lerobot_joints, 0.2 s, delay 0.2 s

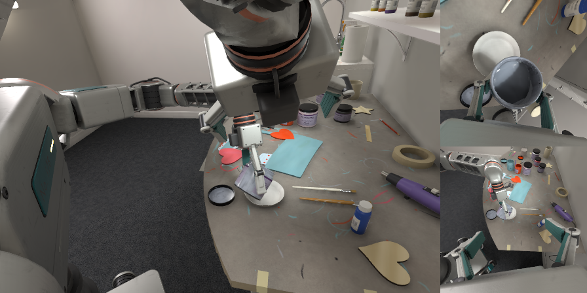R joints -3 127 45 129 -68 52 -16, 480 -167 388, 47 49 -73, 84 -51 20, 144. L joints 89 24 -80 87 -109 93 19, 579 21 84, -11 -40 -91, -22 -88 42, 88. Torso joints 213. Camera 272 -412 546, 37 77 -52, 87 -48 -9
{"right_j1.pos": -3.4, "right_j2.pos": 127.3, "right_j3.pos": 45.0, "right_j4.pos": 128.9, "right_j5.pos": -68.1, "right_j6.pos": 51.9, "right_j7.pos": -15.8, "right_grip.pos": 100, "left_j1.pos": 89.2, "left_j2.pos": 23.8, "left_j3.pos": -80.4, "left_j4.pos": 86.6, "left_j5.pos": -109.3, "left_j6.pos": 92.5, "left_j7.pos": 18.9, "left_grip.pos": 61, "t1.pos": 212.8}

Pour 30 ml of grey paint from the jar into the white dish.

{"right_j1.pos": -3.4, "right_j2.pos": 127.2, "right_j3.pos": 45.0, "right_j4.pos": 128.9, "right_j5.pos": -68.1, "right_j6.pos": 51.9, "right_j7.pos": -15.8, "right_grip.pos": 100, "left_j1.pos": 88.9, "left_j2.pos": 20.3, "left_j3.pos": -80.6, "left_j4.pos": 74.4, "left_j5.pos": -101.7, "left_j6.pos": 99.4, "left_j7.pos": 9.9, "left_grip.pos": 59, "t1.pos": 212.9}
